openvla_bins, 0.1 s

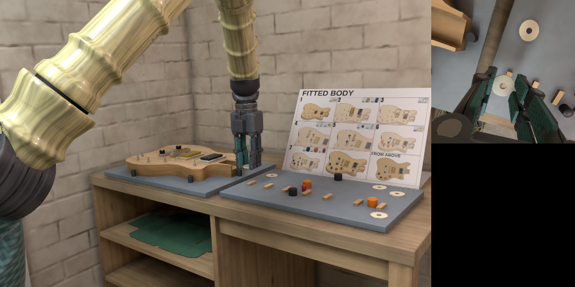R 97 52 1200, 6 98 21, 79 8 -60, 31. Camera 1257, -6 -98 -20

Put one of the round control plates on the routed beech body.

115 119 137 128 128 128 1
